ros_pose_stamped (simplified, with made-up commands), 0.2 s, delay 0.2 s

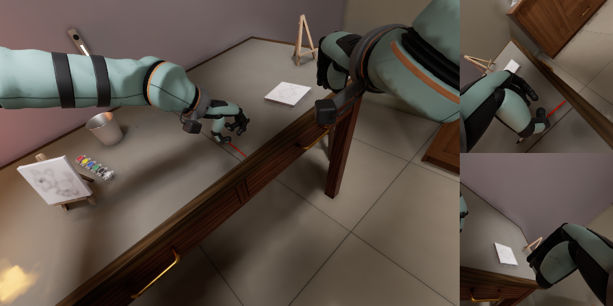R 664 83 169, 45 27 -85, 73 44 53, 0, tips 18 37 67, 14 40 105, 5 37 62. L 626 255 42, -2 -3 -100, -87 49 0, 7, tips 14 -25 91, 15 -53 92, 5 -36 63. Camera 311 44 364, 58 43 -69, 41 -89 -20
right_pose: {position: {x: 0.6636, y: 0.0835, z: 0.1687}, orientation: {x: 0.471, y: 0.839, z: 0.238, w: 0.136}}
right_gripper: {position: 0.0000}
right_thumb: {thumb_x: 0.0178, thumb_y: 0.0370, thumb_z: 0.0675}
right_index: {index_x: 0.0144, index_y: 0.0402, index_z: 0.1046}
right_middle: {middle_x: 0.0051, middle_y: 0.0368, middle_z: 0.0624}
left_pose: {position: {x: 0.6264, y: 0.2547, z: 0.0425}, orientation: {x: 0.505, y: -0.863, z: 0.010, w: 0.015}}
left_gripper: {position: 0.0072}
left_thumb: {thumb_x: 0.0144, thumb_y: -0.0249, thumb_z: 0.0906}
left_index: {index_x: 0.0149, index_y: -0.0533, index_z: 0.0918}
left_middle: {middle_x: 0.0052, middle_y: -0.0363, middle_z: 0.0626}

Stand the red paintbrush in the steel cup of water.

right_pose: {position: {x: 0.6633, y: 0.0832, z: 0.1690}, orientation: {x: 0.471, y: 0.839, z: 0.238, w: 0.136}}
right_thumb: {thumb_x: 0.0178, thumb_y: 0.0371, thumb_z: 0.0676}
right_index: {index_x: 0.0141, index_y: 0.0404, index_z: 0.1046}
right_middle: {middle_x: 0.0050, middle_y: 0.0361, middle_z: 0.0623}
left_pose: {position: {x: 0.6277, y: 0.2529, z: 0.0125}, orientation: {x: 0.505, y: -0.863, z: 0.006, w: 0.015}}
left_gripper: {position: 0.0068}
left_thumb: {thumb_x: 0.0144, thumb_y: -0.0253, thumb_z: 0.0909}
left_index: {index_x: 0.0149, index_y: -0.0534, index_z: 0.0918}
left_middle: {middle_x: 0.0052, middle_y: -0.0363, middle_z: 0.0627}
